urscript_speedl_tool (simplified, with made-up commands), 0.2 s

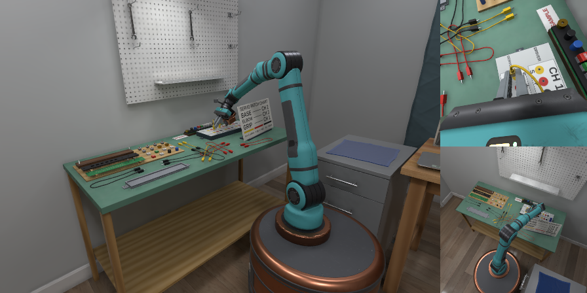R -41 427 1576, -52 75 -41, -63 0 78, 10. Base. Camera 1252, -1 34 94, 100 2 0

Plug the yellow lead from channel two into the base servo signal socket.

speedl(in_tool([0.000, 0.000, 0.000, 0.00, 0.00, 0.00]), a=5)
rq_move(239)
set_base([0.000, 0.000, 0.00])
